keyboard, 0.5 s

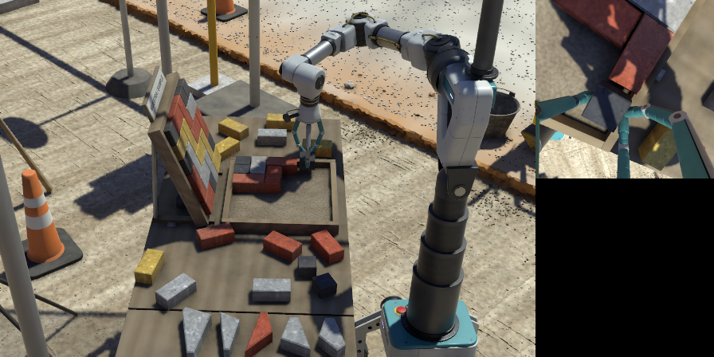R 133 1364 2074, 1 100 8, 4 -8 100, 31, tips 0 -57 200, 5 1 198, -5 0 198. Base. Camera 2288, 0 58 82, 100 0 0

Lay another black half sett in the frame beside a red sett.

> a3 f16 w3 x1
